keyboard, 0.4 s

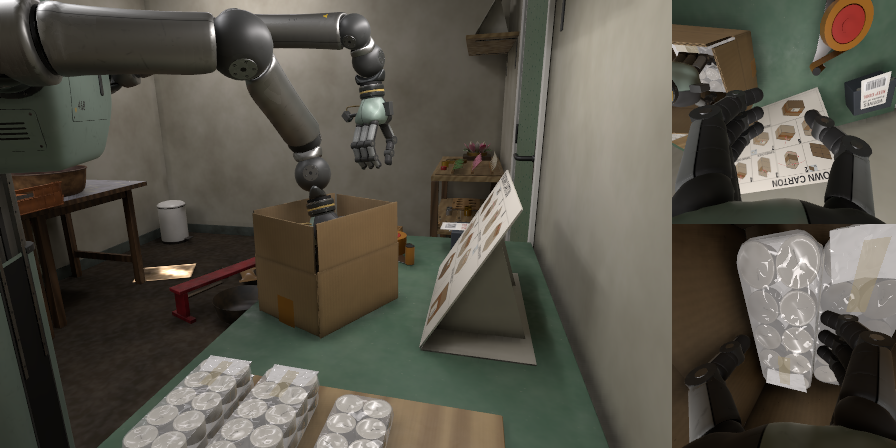R -5 362 874, 21 96 -21, -67 30 68, 80, tips 0 -50 145, 23 49 146, 0 48 146, -23 49 146. L 101 133 1077, 10 99 -9, 71 -1 70, 48, tips 0 34 145, 23 -32 147, 0 -32 147, -23 -32 146. Base. Camera 427, -1 26 97, 100 3 0

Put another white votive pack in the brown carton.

R> d3 f1 s3 x7 thumb 0 2 0 middle 0 0 1 ring 0 -3 0
